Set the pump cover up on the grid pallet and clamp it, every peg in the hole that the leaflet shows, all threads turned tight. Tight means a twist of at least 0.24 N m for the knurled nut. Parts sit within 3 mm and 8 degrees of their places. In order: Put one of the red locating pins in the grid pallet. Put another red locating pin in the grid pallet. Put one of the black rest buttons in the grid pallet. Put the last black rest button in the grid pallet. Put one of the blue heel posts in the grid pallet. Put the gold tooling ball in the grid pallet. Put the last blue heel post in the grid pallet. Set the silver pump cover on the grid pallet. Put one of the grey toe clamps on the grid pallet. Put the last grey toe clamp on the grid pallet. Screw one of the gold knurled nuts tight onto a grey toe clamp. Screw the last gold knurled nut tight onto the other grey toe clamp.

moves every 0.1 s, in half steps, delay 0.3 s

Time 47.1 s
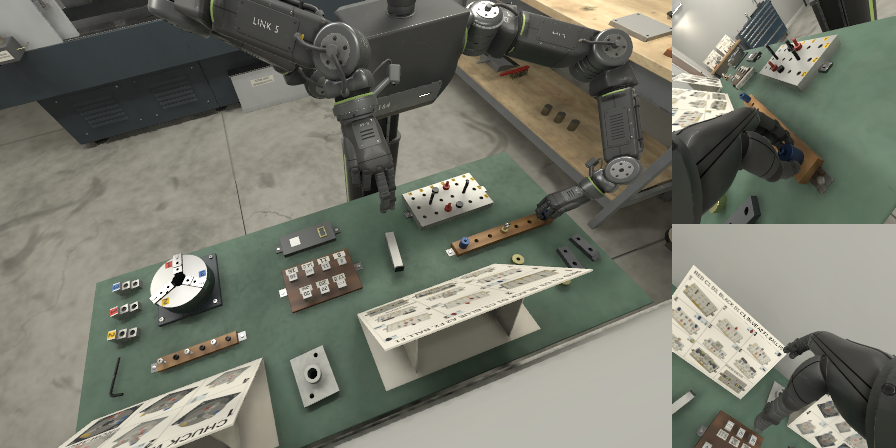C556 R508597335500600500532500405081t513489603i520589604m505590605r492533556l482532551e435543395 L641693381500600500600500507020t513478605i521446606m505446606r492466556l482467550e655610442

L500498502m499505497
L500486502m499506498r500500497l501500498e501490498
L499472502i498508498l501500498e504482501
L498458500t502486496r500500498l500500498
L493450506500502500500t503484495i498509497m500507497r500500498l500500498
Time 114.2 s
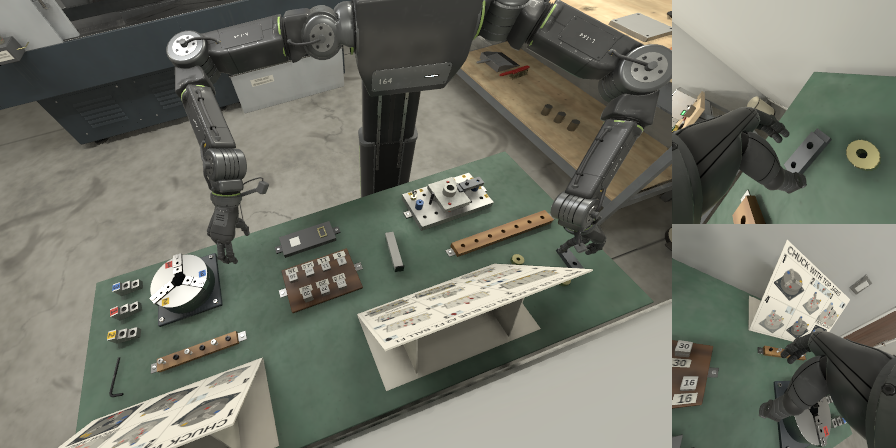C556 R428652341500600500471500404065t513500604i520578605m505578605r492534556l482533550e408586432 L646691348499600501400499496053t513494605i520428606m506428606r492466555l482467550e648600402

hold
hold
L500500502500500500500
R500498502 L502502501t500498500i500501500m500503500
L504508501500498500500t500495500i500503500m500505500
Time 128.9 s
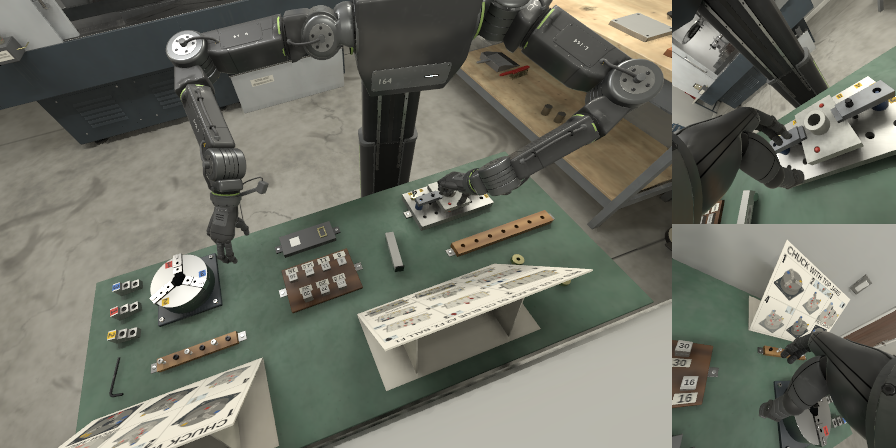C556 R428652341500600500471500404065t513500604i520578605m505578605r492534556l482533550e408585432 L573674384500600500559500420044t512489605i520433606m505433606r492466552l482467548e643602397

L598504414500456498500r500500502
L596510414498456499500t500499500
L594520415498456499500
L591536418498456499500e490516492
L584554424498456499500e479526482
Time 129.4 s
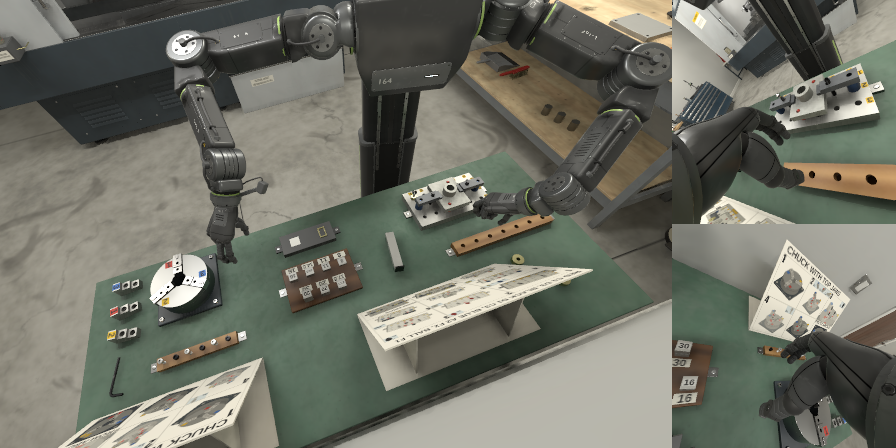C556 R428652341500600500471500404065t513500604i520578605m505578605r492534556l482533550e408585432 L594674364500600501583501444044t512489605i520432606m506433606r492466555l482467550e649600404

L566574441500458498500e473534482
L547586457498462499500
L526578479498472499500
L513558493498484499500
L504534501
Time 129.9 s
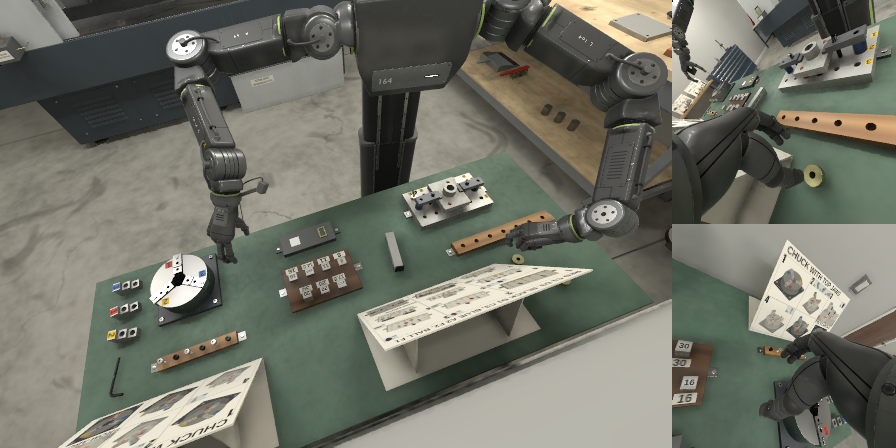C556 R428652341500600500471500404065t513500604i520578605m505578605r492534556l482533550e408585432 L610684349499600501595501470043t512489605i520432606m506433606r492466555l482467550e647604402

L499514502
hold
hold
hold
L501510504500498500500
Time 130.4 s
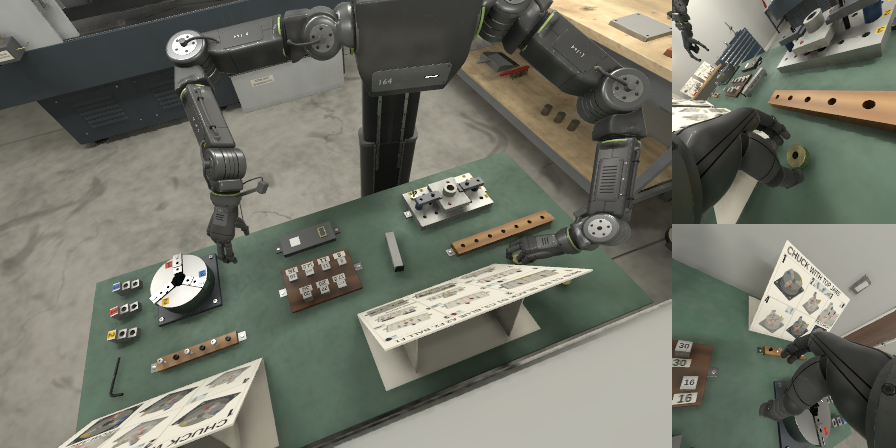C556 R428652341500600500471500404065t513500604i520578605m505578605r492534556l482533550e408585432 L612694347500600500598500480043t512489605i520432606m506433606r492466555l482467550e643610401

L501522504
L499528504
L499526504
L499518502
hold
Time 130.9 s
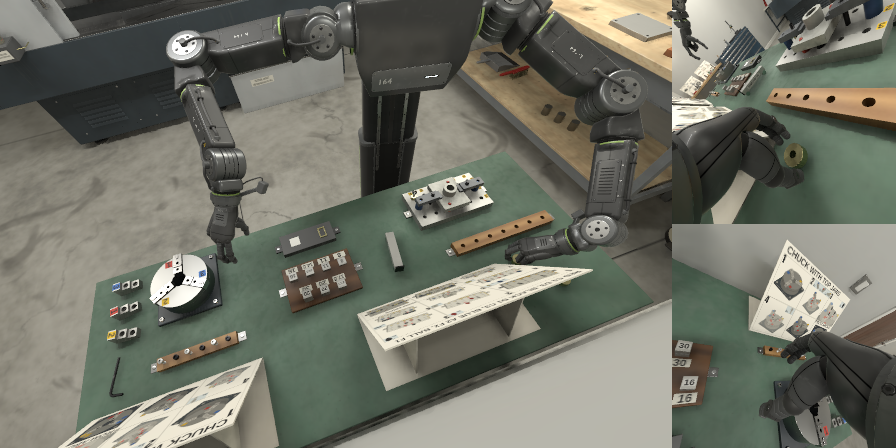C556 R428652341500600500471500404065t513500604i520578605m505578605r492534556l482533550e408585432 L612697347500600500598500480043t512489605i520432606m506433606r492466555l482467550e641612400

hold
hold
L501500504t500497500i500503500m500503500
L500502502t500495500i500506500m500505500
Lm500505500
L500500502t500495500i500507500m500506500
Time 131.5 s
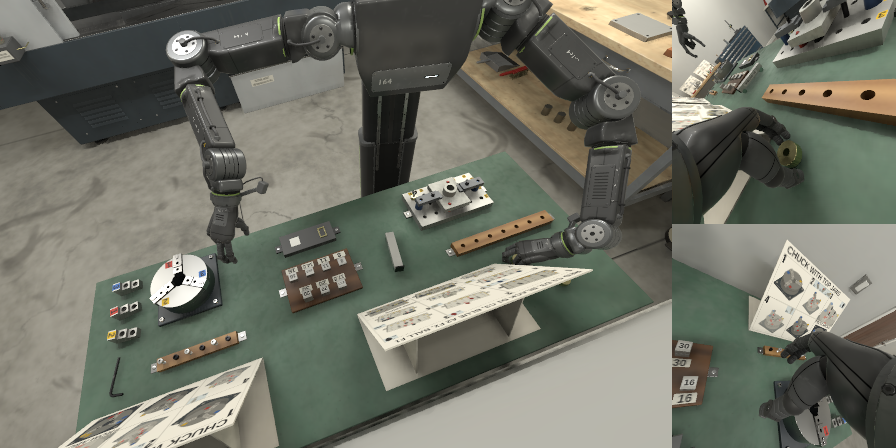C556 R428652341500600500471500404065t513500604i520578605m505578605r492534556l482533550e408585432 L612699347500600500598500480043t512488605i520433606m506433606r492466555l482467550e640614400

Lt500495500i500507500m500506500
Lt500495500i500507500m500506500
Lt500499499i500503499m500506499
Lt501494499i499504499m500502499
Lt501488497i499505498m500503498r500500498l500500498
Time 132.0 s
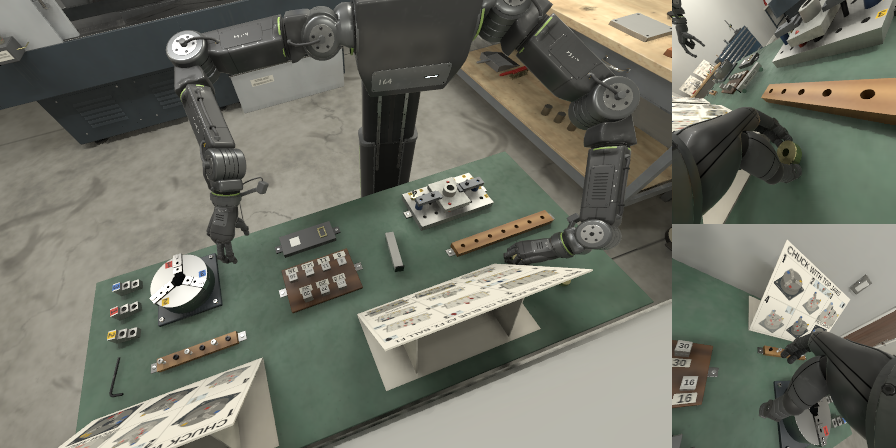C556 R428652341500600500471500404065t513500604i520578605m505578605r492534556l482533550e408585432 L612700347500600500598500480028t512482605i520442606m506442606r492466555l482467550e640614400

L500496502t501486497i499506498l501500498
L500484502m499504498r500500498
L499470506r500500498l501500498
L491456529r500500498
L479448559m500505499r500500498l500500498e555454540
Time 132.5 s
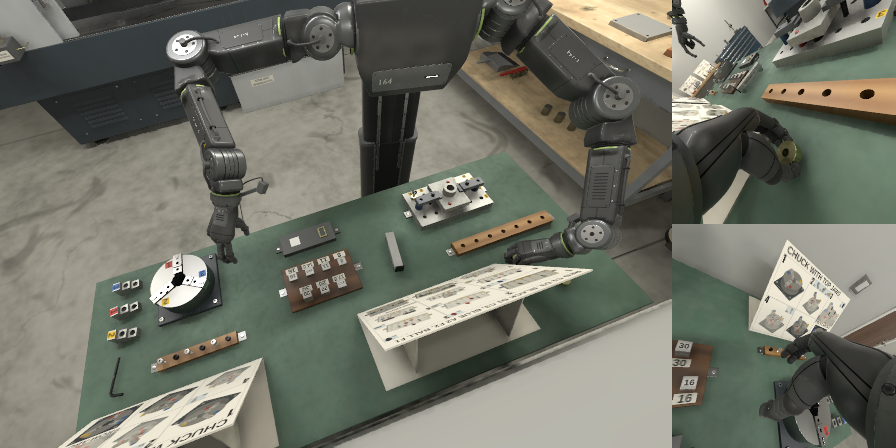C556 R428652341500600500471500404065t513500604i520578605m505578605r492534556l482533550e408585432 L612700347500600500598500480026t512481604i520443605m506443605r492466553l482467548e640614400

L469446584t501487497i499507498r500500498l500500498
L463448600r500500498
L460452607m500505498r500500498l500500498
L459454611r500499498
L459456611
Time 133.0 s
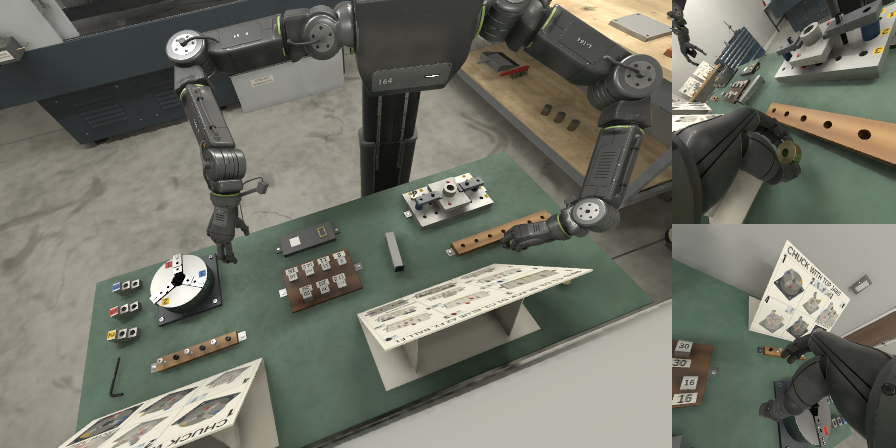C556 R428652341500600500471500404065t513500604i520578605m505578605r492534556l482533550e408585432 L608690357501600500598499481025t512481604i520443605m505443605r492466550l482467546e649607407

L459458611e535464557
L457460611
L457462611r499499499l500499499
L458464613
L459468611
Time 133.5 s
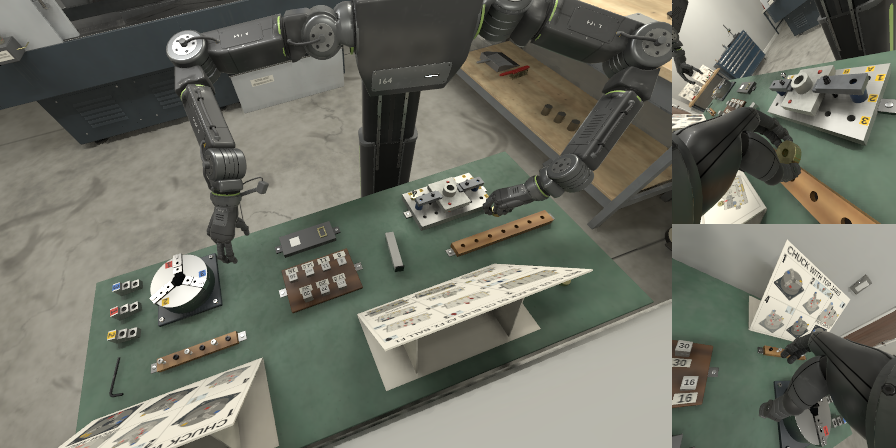C556 R428652341500600500471500404065t513500604i520578605m505578605r492534556l482533550e408585432 L599681380501600499598499481025t512481604i520443605m505443605r492465548l482467544e659598421

L461482602
L466500589
L477516559
L489526531
L497520511
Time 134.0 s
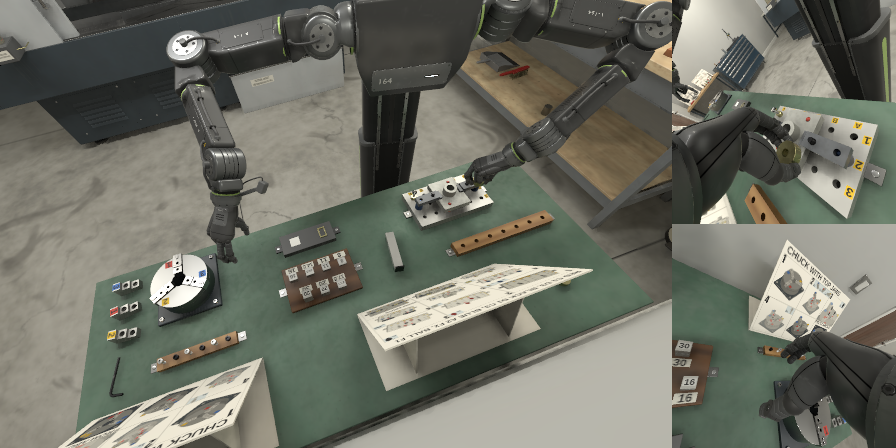C556 R428652341500600500471500404065t513500604i520578605m505578605r492534556l482533550e408586432 L590675403500600499598499481025t512481604i520443605m505443605r491465547l482466543e664594433

hold
L500502502
hold
hold
L500500502
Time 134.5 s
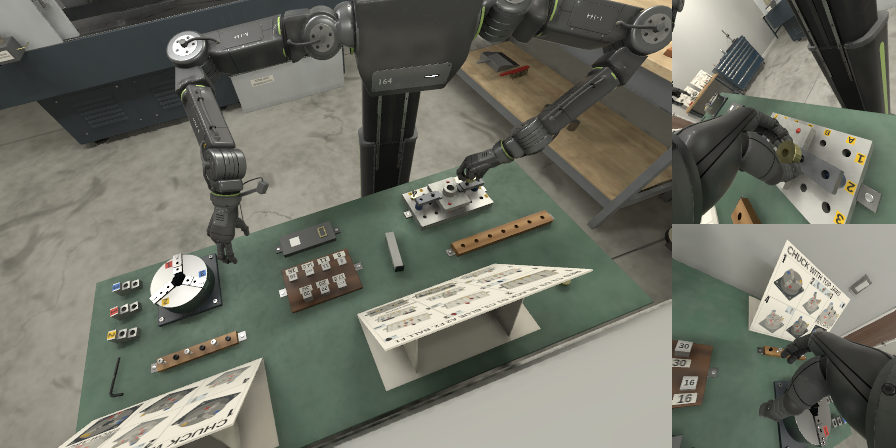C556 R428652341500600500471500404065t513500604i520578605m505578605r492534556l482533550e408586432 L588678409500600500598500481025t512481604i520443605m505443605r491465547l482466543e664595434

L501504504
L499508504
L499510504
L500512502
L500512502
L500510502
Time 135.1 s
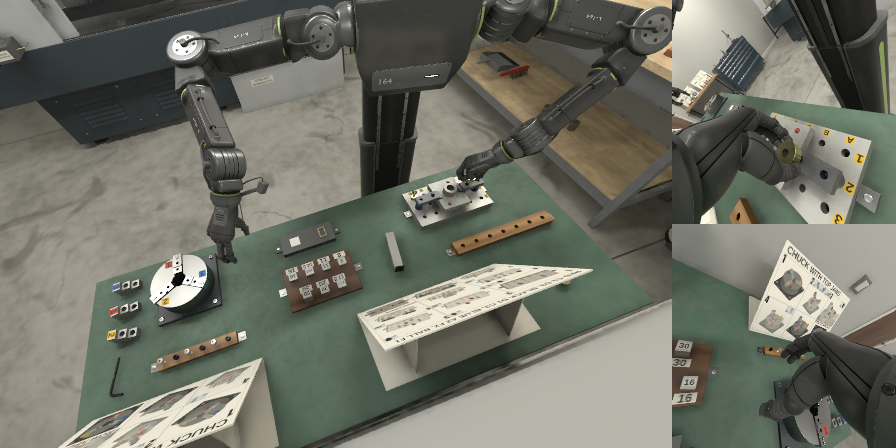C556 R428652341500600500471500404065t513500604i520578605m505578605r492534556l482533550e408586432 L588680409500600500598500480025t512481604i520443605m505443605r491465547l482466543e664596433

hold
hold
hold
L500500502500544500500
L500500502500590500500e476516430
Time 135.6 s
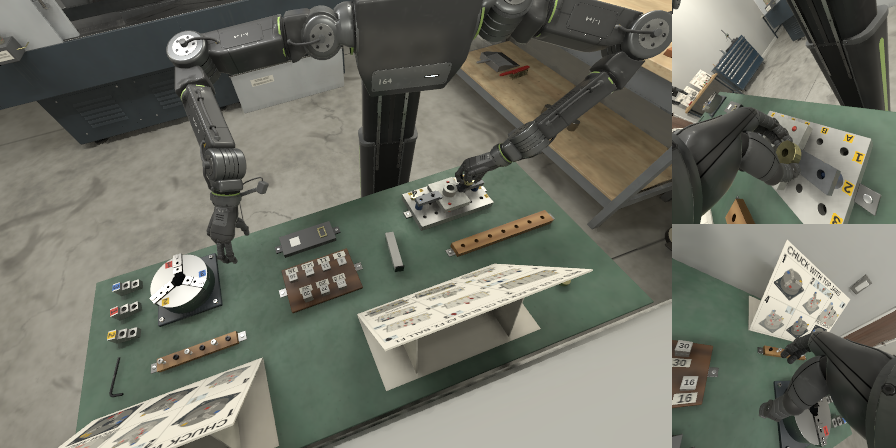C556 R428652341500600500471500404065t513500604i520578605m505578605r492534556l482533550e408586432 L588682409500600500598500481025t512481604i520443605m505443605r491465547l482466543e663597433

L500500502500622500500
L500500502500624500500
L500498502500588500500
L500498502500546500500
hold
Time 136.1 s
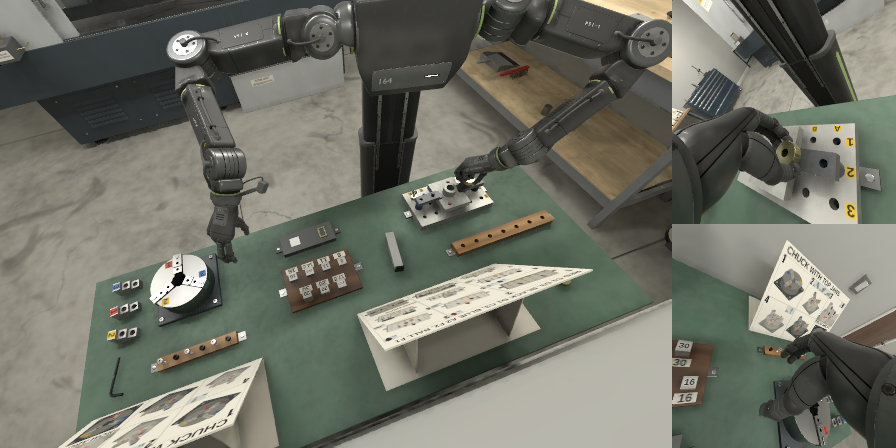C556 R428652341500600500471500404065t513500604i520578605m505578605r492534556l482533550e408586432 L588682409500600500582500443025t512481604i520443605m505443605r491465547l482466543e660599424

hold
hold
L502498501t500490498i499505499m500504499l500499500
L502496501t500497500i500502500m500501500
Lt500501500i500499500m500499500l500501500
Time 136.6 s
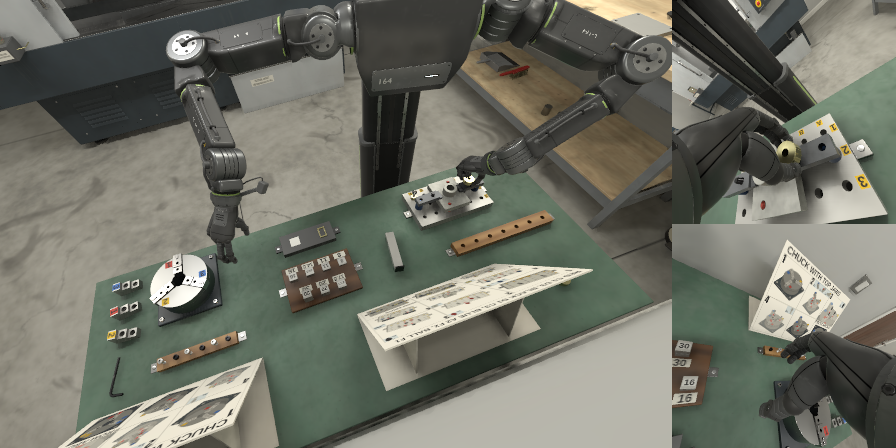C556 R428652341500600500471500404065t513500604i520578605m505578605r492534556l482533550e408585432 L588682409500600500554500416025t513481604i520443605m505443605r491465547l482466543e656602415

L499498502t500501500l500501500
L483500508t500502500i500498500m500498500e489502482
L465500515t500502500i500498500m500498500
L456500523t500505500i500494500m500494500r500501501l501500501
L460498530t498502499i500494500m500494500r500501504
L477500539t499497499r500501503l501501504
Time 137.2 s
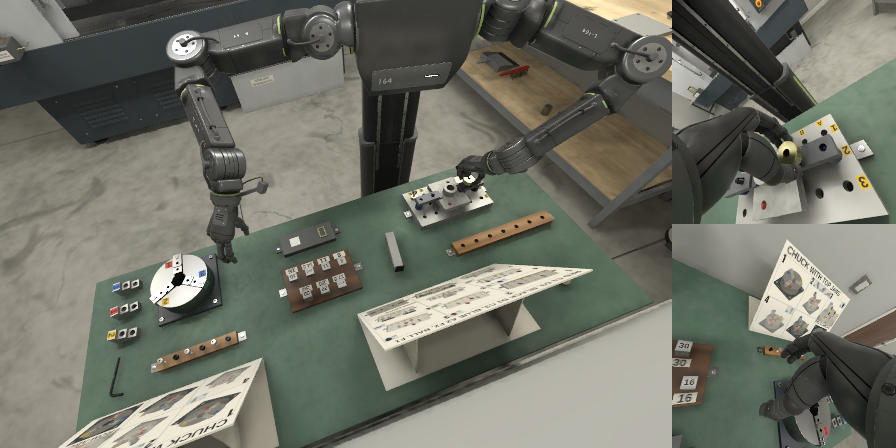C556 R428652341500600500471500404065t513500604i520578605m505578605r492534556l482533550e408586432 L587681409500600500554500416030t513484605i520441605m505441605r491465547l481466543e656601415

L493500545t500493499r500501505
L513500544t502491500
L529500536t507490500r500500504l500500501
L542500521t511492501r500500502l500500501
L546502503t515498502l500500501
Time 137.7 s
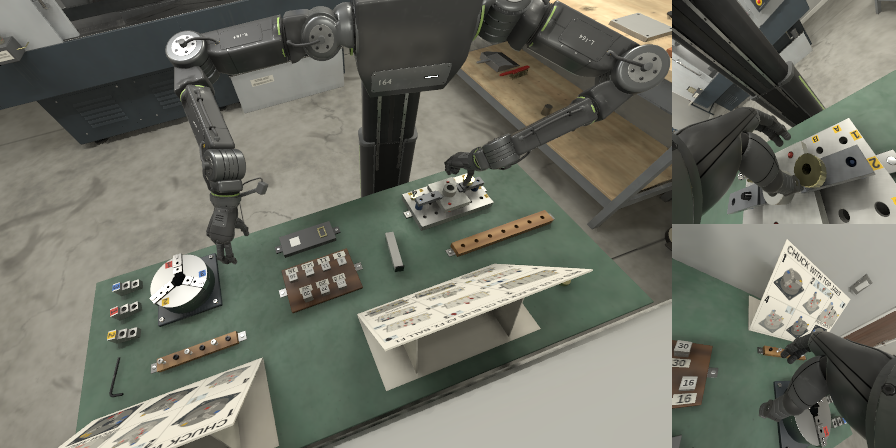C556 R427652341500600500471500404065t513500604i520578605m505578605r492534556l482533550e408585432 L580682415500600499554499416047t505494603i520435605m505435605r491466552l482467547e654604413

L541504482t513505502l500500501
L529504466t509509502l501500501
L508502459t503510501l501500501
L489500464t498507500l500500501
L473498476t494504500l500500501
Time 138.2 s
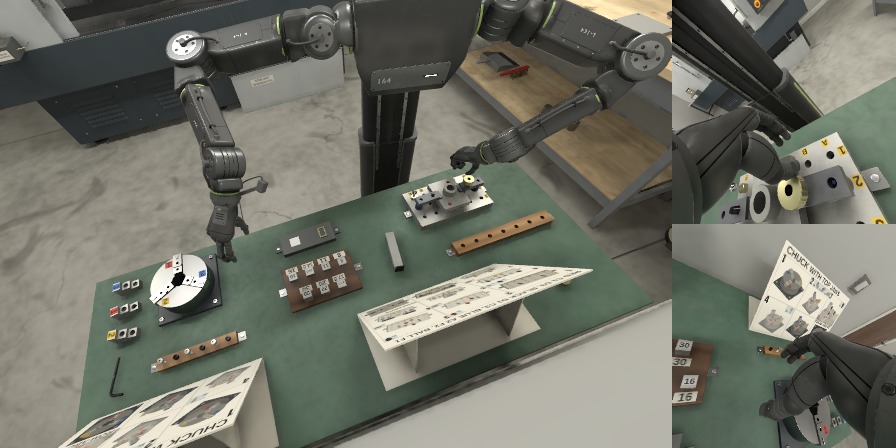C556 R428652342500600500471500404065t513500604i520578605m505578605r492534556l482533550e408586432 L587681418500600499554500416032t516479604i520435605m505434605r491466555l482467548e657601418

L465498490t493501500
L463498507t493498500
L466500523t494495500e482510478
L478500536t496493500
L494500543t499491500
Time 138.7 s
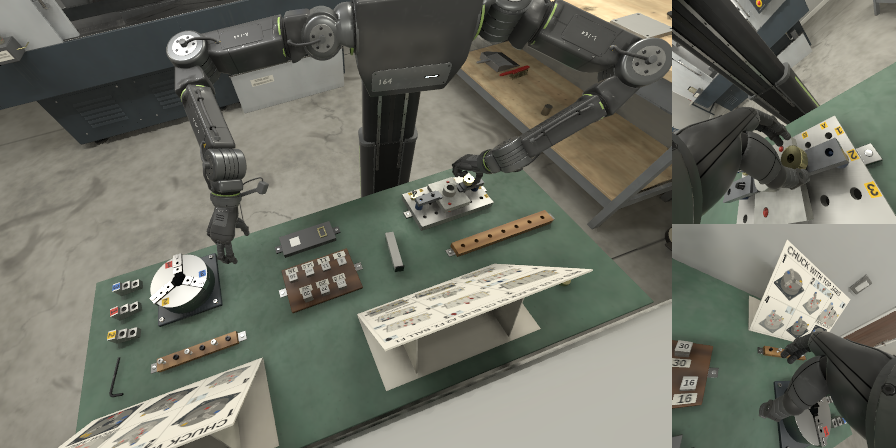C556 R428652341500600500471500404065t513500604i520578605m505578605r492534556l482533550e408586432 L585682410500600500554500416046t516493605i520435605m505434605r491466555l482467550e655602413

L513500544t502491500
L528500536t506492500
L540500521t510494500
L546502503t512500501
L541502482t511506501
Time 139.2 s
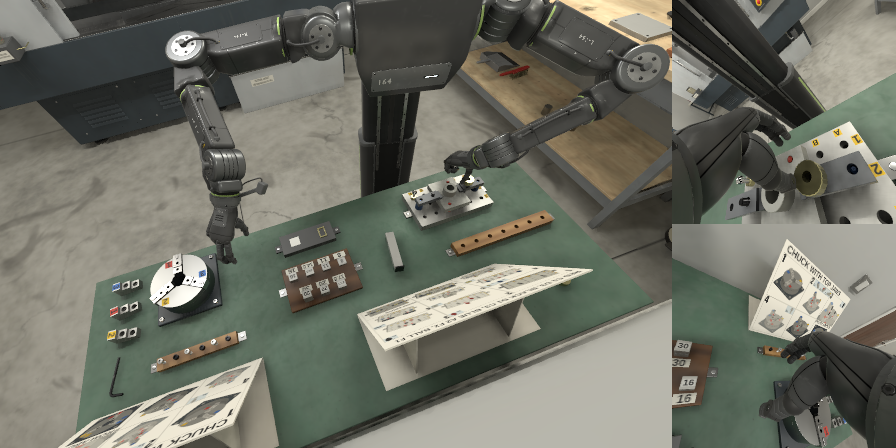C556 R427652341500600500471500404065t513500604i520578605m505578605r492534556l482533550e408585432 L581682416500600500554500416042t503489604i520435605m505434605r491466555l482467550e654603412

L529504466t508510502
L508502459t503512501
L490502461t499512501
L473500474t496508500
L465500490t495504500
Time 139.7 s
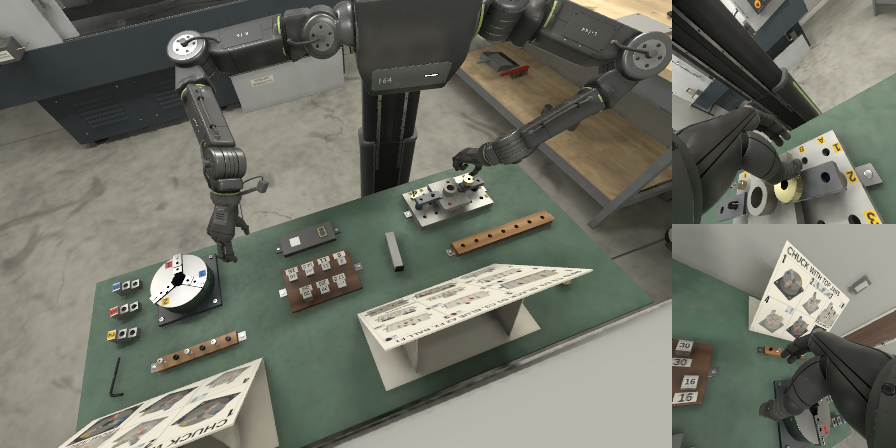C556 R428652342500600500471500404065t513500604i520578605m505578605r492534556l482533550e408586431 L588682416500600500554500416033t518480604i520435605m505434605r491466555l482467550e657601418

L463498509t495501500
L468498522t496498500
L480498536t496494500
L494500543t499492500e501500504
L512500542t502489500
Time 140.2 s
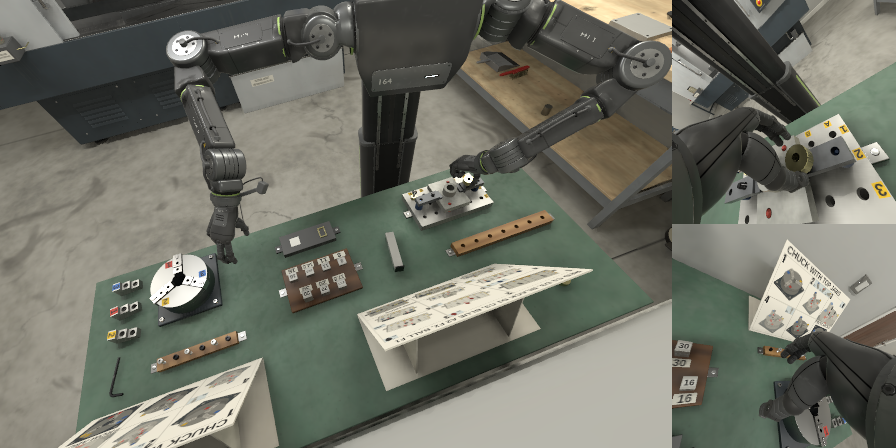C556 R428652341500600500471500404065t513500604i520578605m505578605r492534556l482533550e408585432 L583682411500600500554500416049t515496604i520435605m505434605r491466555l482467550e654603412

L529500536t507488501
L540500521t511490501
L548502505t515496501
L543504483t514503501
L531504466t509508502
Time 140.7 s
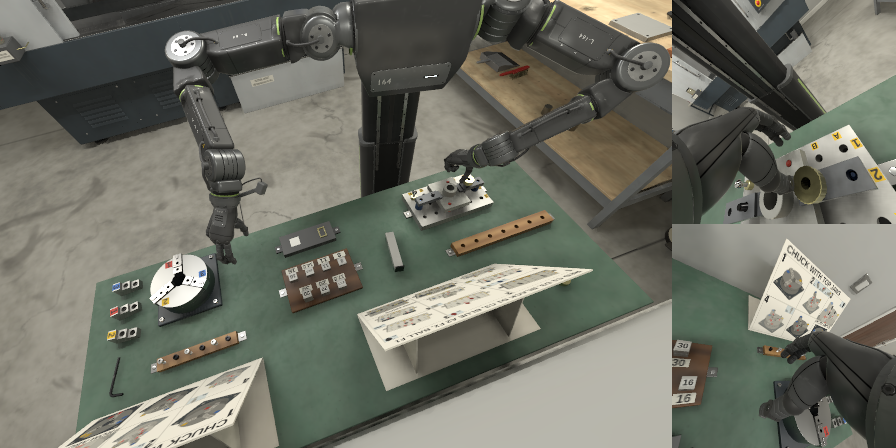C556 R427653341500600500471500404065t513500604i520578605m505578605r492534556l482533550e408585432 L582682418500600500554500416036t503483603i520435605m505434605r491466555l482467550e656602415

L508502459502500500500t504510501
L487500464t498507501
L471498476t495505500
L465498490t493502500
L463500507t492499500
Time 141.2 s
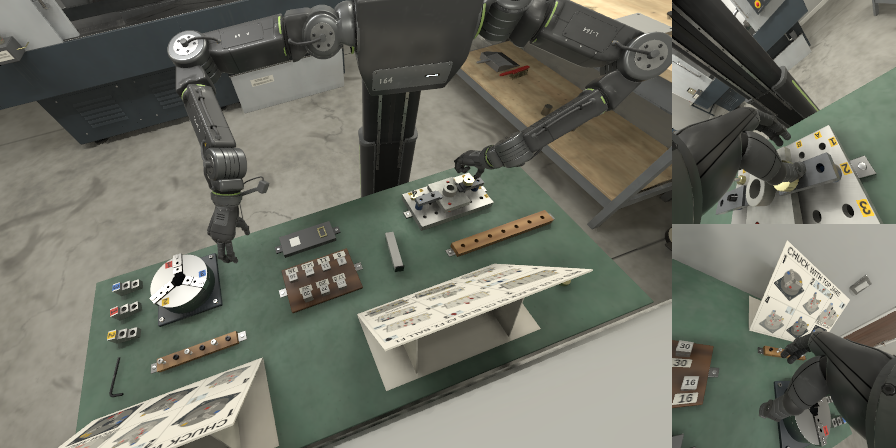C556 R428652341500600500471500404065t513500604i520578605m505578605r492534556l482533550e409586431 L589682414500600500554500416037t519484604i520435605m505434605r491466555l482467550e657601417

L466500523t492496500
L478500536t494493499
L492498543t498491499
L512498542t502490500
L528500536t505491500
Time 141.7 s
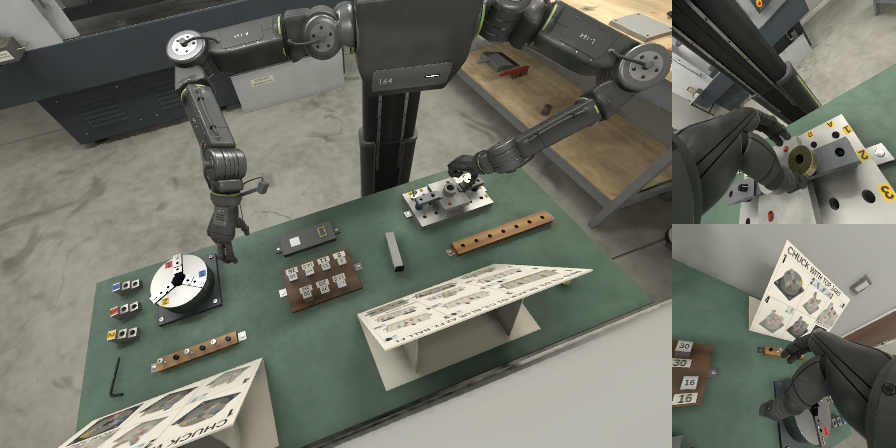C556 R428652341500600500471500404065t513500604i520578605m505578605r492534556l482533550e408585432 L581682412500600500554500416048t510495605i520435605m505434605r491466555l482467550e653604411

L540500521t509494501
L546502503t512499501
L541504482t512505502
L529504466t509510502
L508504459t504513502e493494481
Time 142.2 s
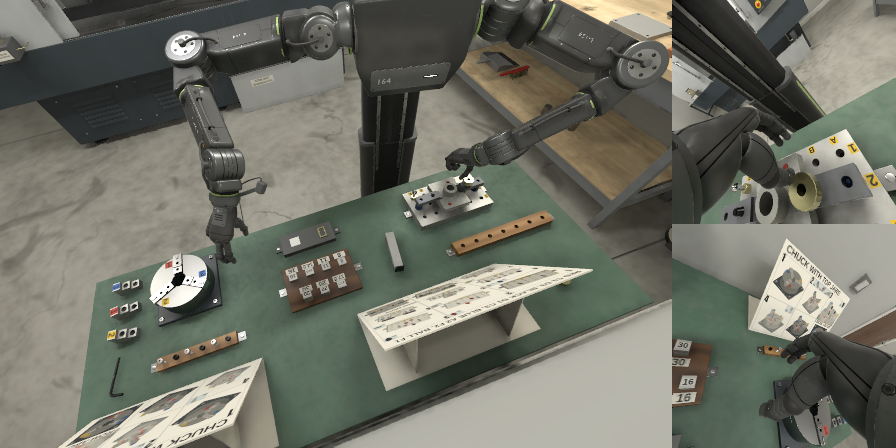C556 R427652342500600500471500404065t513500604i520578605m505578605r492534556l482533550e408585432 L584682418500600500553500416031t507478603i520435605m505434605r491466555l482467550e656602417

L492502461t499513501
L488500476t496509500
Lt494505500
Lt495500500
Lt497496500
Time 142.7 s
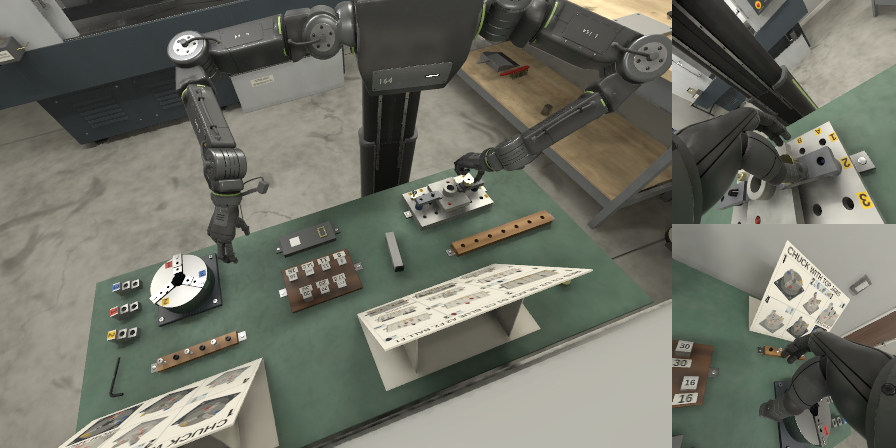C556 R428652341500600500471500404065t513500604i520578605m505578605r492534556l482533550e409586431 L588682412500600501554501416041t520488605i520435605m505434605r491466555l482467550e656601415

hold
L500498500t499495500
L485498499t499495499
L471500501t499495499
L464500511t498494499
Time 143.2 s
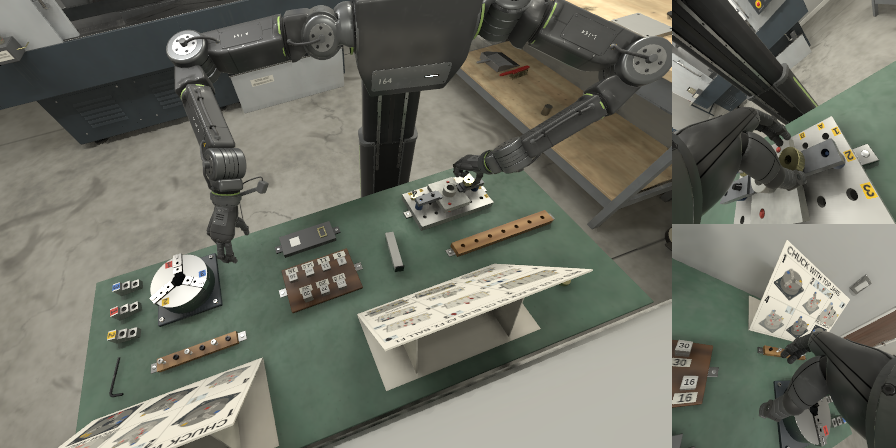C556 R428652341500600500471500404065t513500604i520578605m505578605r492534556l482533550e408585432 L587682411500600500554500416044t513491605i520435605m505434605r491466555l482467550e655601414

L467500525t499493500
L479500538t499491500
L495500545t501490500
L512500542t504490500
L529500534t507493500
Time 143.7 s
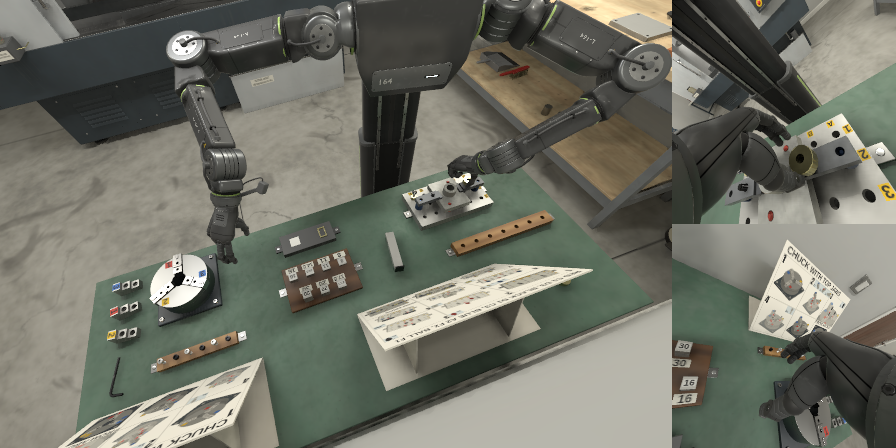C556 R428652341500600500471500404065t513500604i520578605m505578605r492534556l482533550e408585432 L582682411500600500554500416045t511492604i520435605m505434605r491466555l482467550e653603411

L540500519t509497500
L546502501t509502501
L539502482t507506501
L527504467t505509501
L507502461t501511501
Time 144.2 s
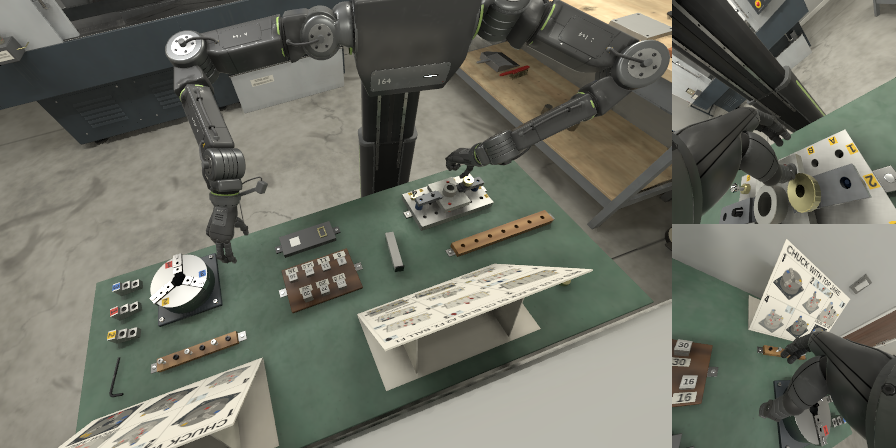C556 R427652342500600500471500404065t513500604i520578605m505578605r492534556l482533550e408585432 L583682418500600500554500416031t510478603i520435605m505434605r491466555l482467550e656603415

L488500462t498510501
L472500472t496507500e478504462
L463500484t493505500
L458500504t492501500
L463498524t493497500
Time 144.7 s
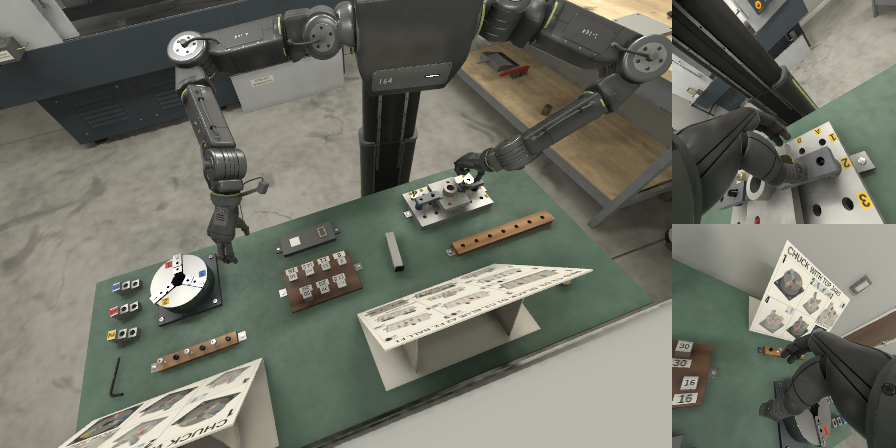C556 R428652341500600500471500404065t513500604i520578605m505578605r492534556l482533550e409586431 L588683412500600501554501416039t521486604i520435605m505434605r491466555l482467550e656601416

L477498539t496495500
L495500547t498494500
L517500543t501494500
L533500535t504495500
L544500520t507497501
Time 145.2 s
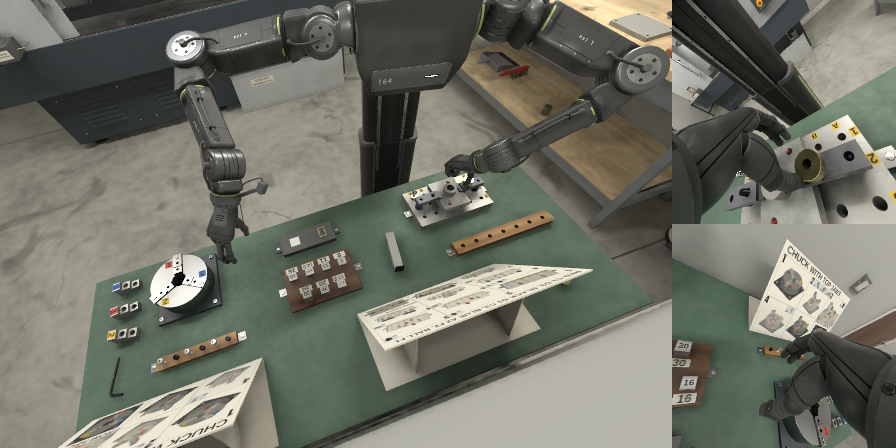C556 R427652341500600500471500404065t513500604i520578605m505578605r492534556l482533550e408585432 L580683413500600500554500416046t509493604i520435605m505434605r491466555l482467550e652604410

L549502500t510501501
L542502479t509504501
L530502462t507507501
L507502455t502508501
L489500457t499506500
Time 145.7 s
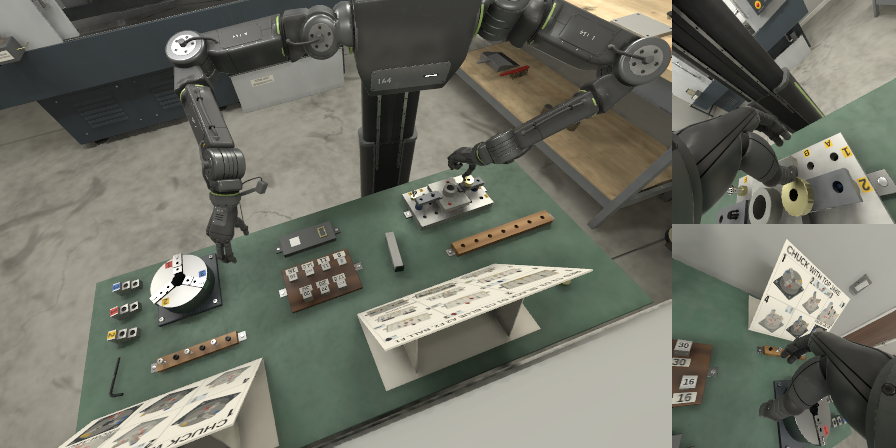C556 R427652342500600500471500404065t513500604i520578605m505578605r492534556l482533550e408585432 L585682419500600500554500416034t510480604i520435605m505434605r491466555l482467550e656602417

L471500472t497503500
L460498487t496501500
L459500508e477510466
L463500526t497497500
L479500538t498495499
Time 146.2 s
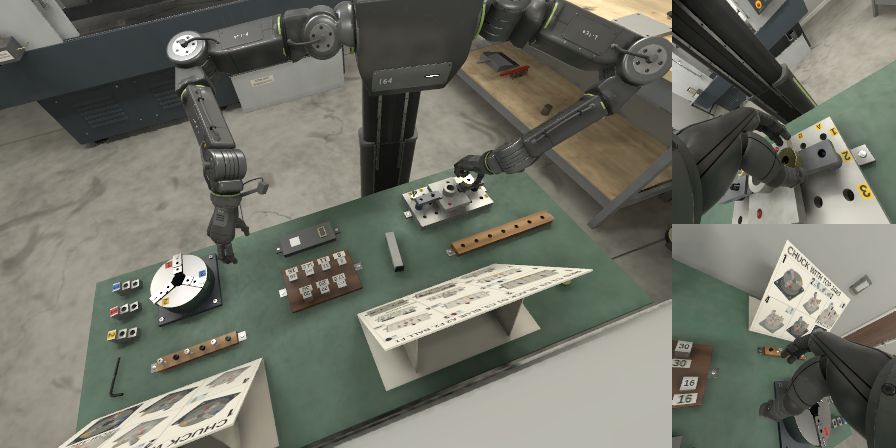C556 R428652341500600500471500404065t513500604i520578605m505578605r492534556l482533550e408585432 L586683410500600501554500416044t516491605i520435605m505434605r491466555l482467550e654602412

L495498547t500493499
L515498546t502493500
L532498539t505493500
L545500522t509495501
L551502500t510500501
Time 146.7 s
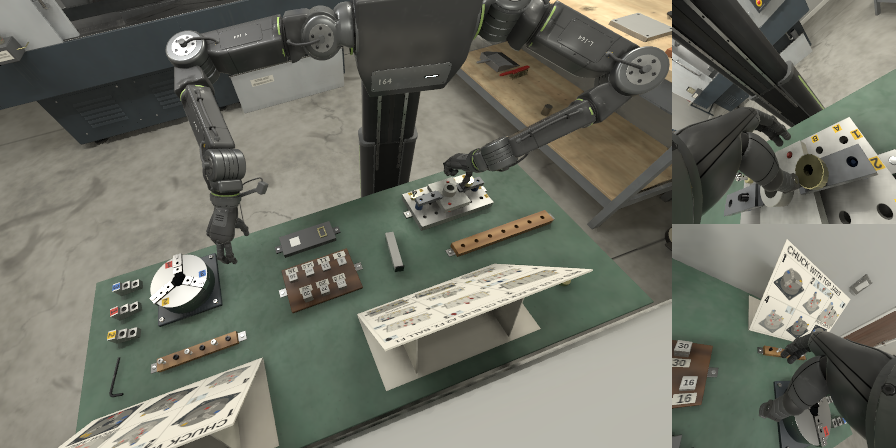C556 R427652341500600500471500404065t513500604i520578605m505578605r492534556l482533550e408585432 L580683414500600500554500416045t507491604i520435605m505434605r491466555l482467550e652604410

L544502479t509504501
L530502462t505507501
L506500457t500506501
L488500460t497504500
L471498472t496502500
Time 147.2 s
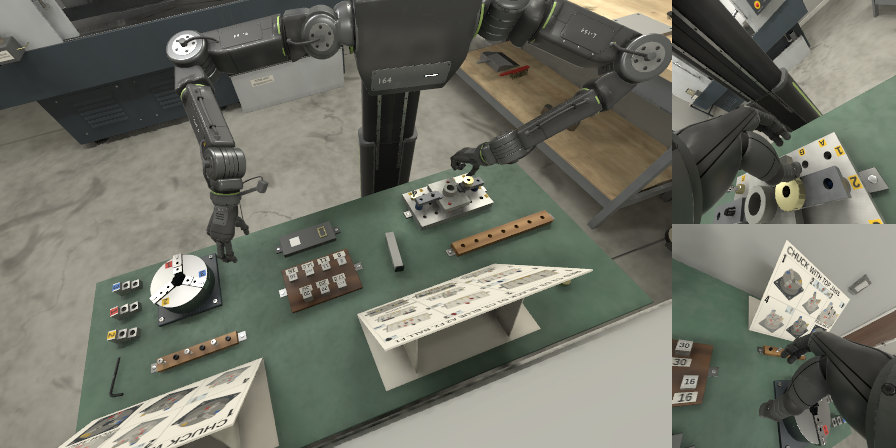C556 R428652342500600500471500404065t513500604i520578605m505578605r492534556l482533550e408586432 L588683418500600500554500416035t515482604i520435605m505434605r491466555l482467550e657601417

L460498487t495500500
L456498507t495498500
L463500526t496496499e485510479
L477500541t498495499e494506493
L495500547t500495499e506500509
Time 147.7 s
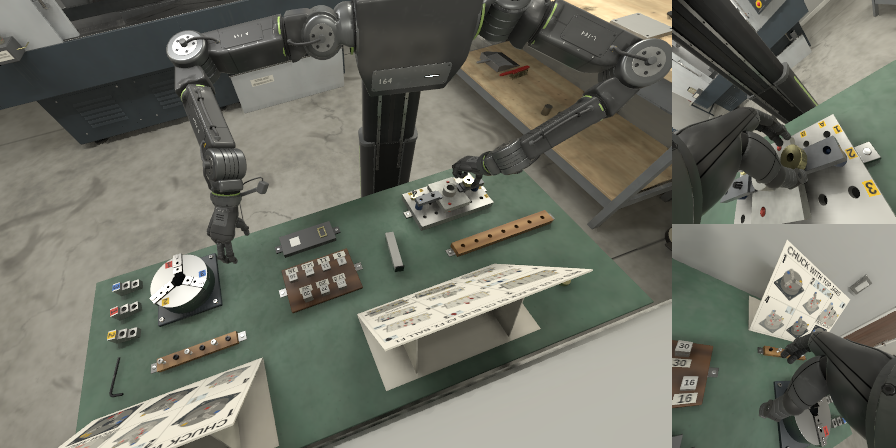C556 R428652341500600500471500404065t513500604i520578605m505578605r492534556l482533550e408585432 L584683410500600500554500416045t514492605i520435605m505434605r491466555l482467550e653603411

L515500544t503495500
L533500535
L544500518t506500501
L549502500t508503501
L544502479t508507502
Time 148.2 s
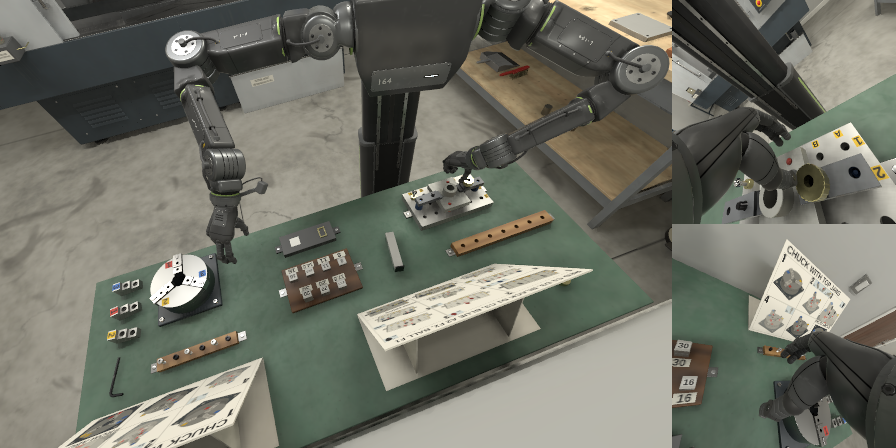C556 R427652341500600500471500404065t513500604i520578605m505578605r492534556l482533550e408585432 L580683417500600500554500416038t507485603i520435605m505434605r491466555l482467550e653603411

L532502461t506510502
L509502454t502510501
L491500457t500507500
L490498467t498504500
L499498478t497499500
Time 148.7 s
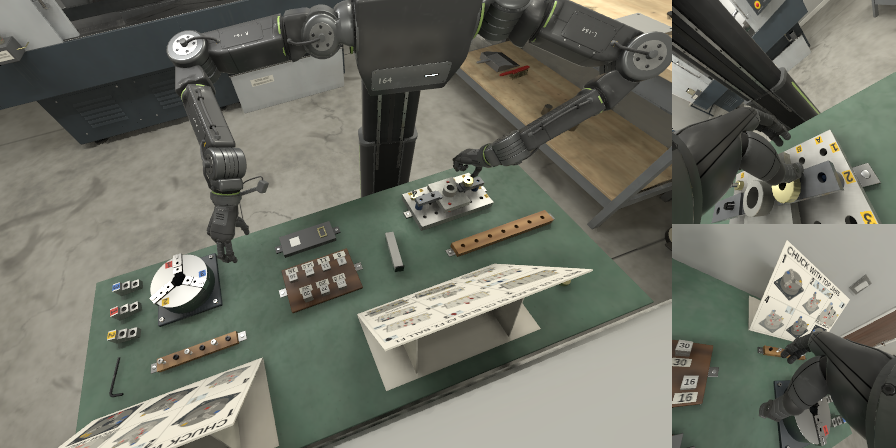C556 R428652341500600500471500404065t513500604i520578605m505578605r492534556l482533550e409586431 L589683415500600500554500416039t516486605i520435605m505434605r491466555l482467550e657600416

Lt497497500
hold
hold
hold
hold
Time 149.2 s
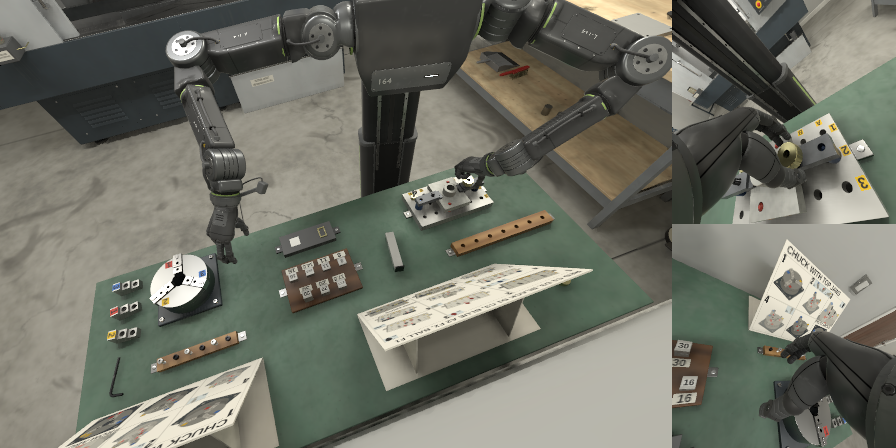C556 R427652341500600500471500404065t513500604i520578605m505578605r492534556l482533550e408585432 L588683409500600501554500416042t514489605i520435605m505434605r491466555l482467550e655601414

L500502502t499495500i500505500m501505500
L500504502
L502504501t500494500i500505500m500505500
Lt500494500i500506500m500505500
Lt500494500i500505500m500505500
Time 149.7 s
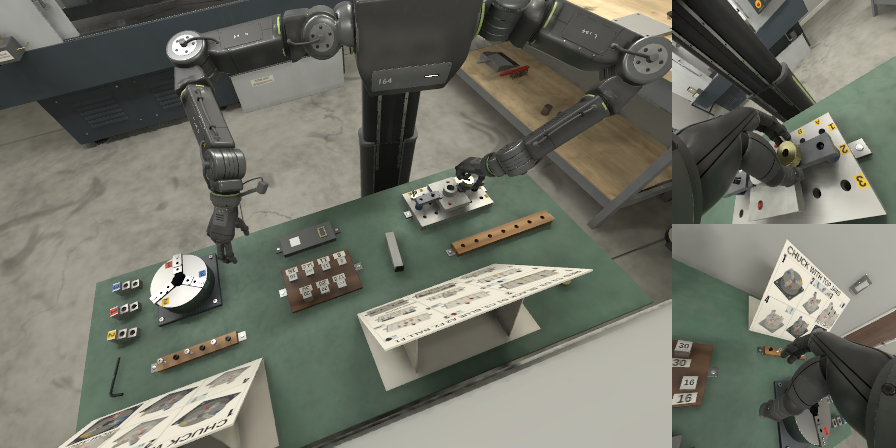C556 R428652341500600500471500404065t513500604i520578605m505578605r492534556l482533550e408586432 L588683409500600500554500416036t513486605i520437605m505437605r491466555l482467550e655601414

L500500502500502500500t500499500i500501500m500503500
L500500500498516500500t501487497i499506498m500505498l500500499
L500500500498530500500t503476492i498511497m499510496r500500498l501500498
L502500500500540500500t502475492i498512497m499510496e476502463
L500500502500544500500t501478493r500500497l501500498
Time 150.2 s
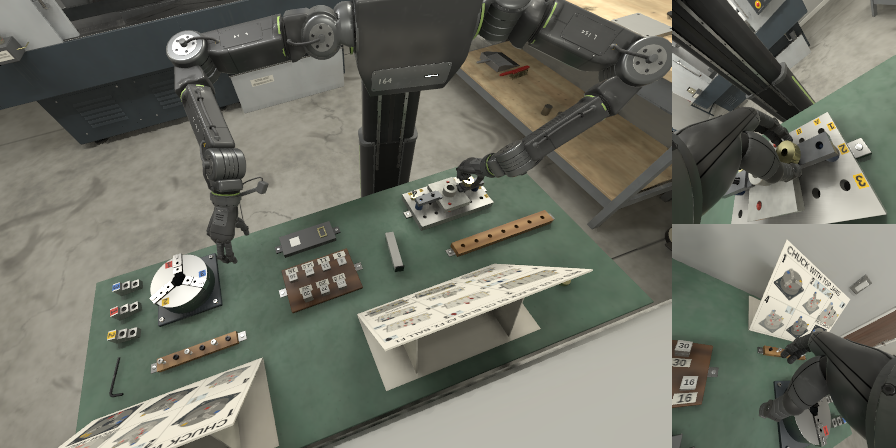C556 R428652341500600500471500404065t513500604i520578605m505578605r492534556l482533550e408586432 L588683409500600500552500414027t512481605i520442605m505442606r491466555l482467550e655601413

L500500502500546500500t500477492i498513496m500511496l501500498
L501500504500546500500t500475490i498515495m501512495r500500498
L501500504500546500500t499472489i498516495m501513495r500500498l500500498
L501500504500546500500t499471488i498516495m500513494r500500498e467494457
L502500501500548500500r500500498l500500498e463486451
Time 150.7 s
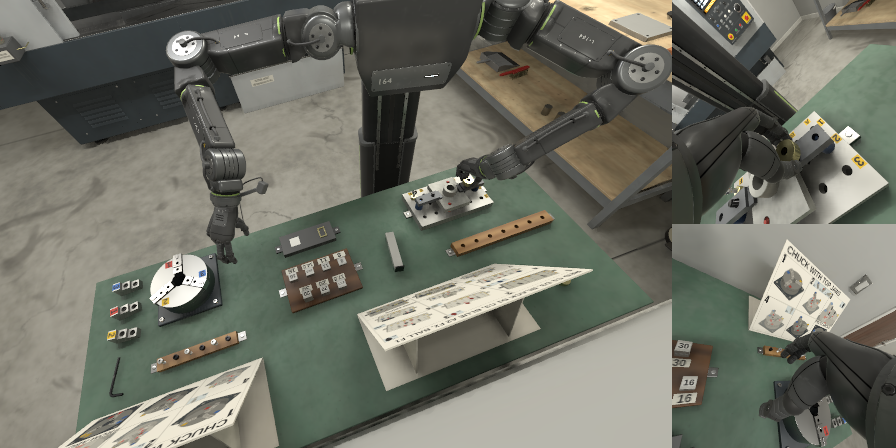C556 R427652341500600500471500404065t513500604i520578605m505578605r492534556l482533550e408586432 L588684408500600500525500403024t515478605i520442605m504443605r491467552l483467547e651602407

L502498501500548498500r500499498l500499498
L500498502500546498500e462486454
L501498504500546500500t497471488r500499498e457482453
L503500503500546500500e455472449
L502500501500546500500e453472452
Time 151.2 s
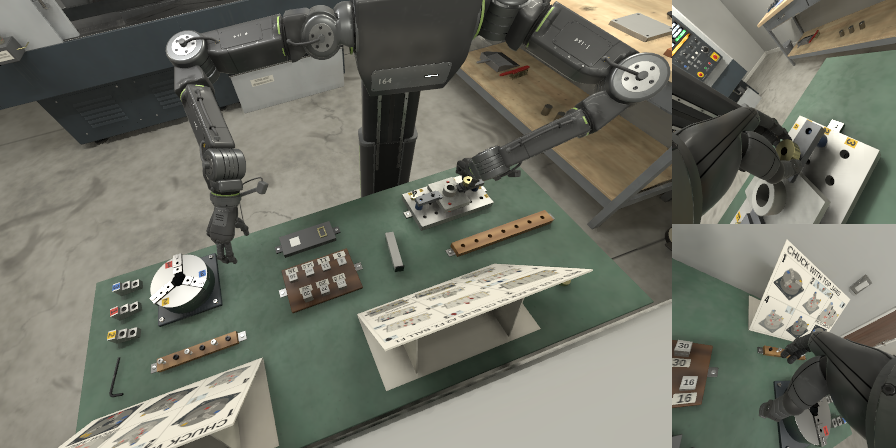C556 R427652341500600500471500404065t513500604i520578605m505578605r492534556l482533550e408585432 L588684409500600500487500401023t517478604i519442605m504444604r492466549l482466544e643600396

L502498501500538500500t494471488m501512496r500499499l500499499
L502498501500528500500
L503500503500520500500
L503500503500516500500t493472488i499517495m502512495r500499500e482494486
L502500501500516500500
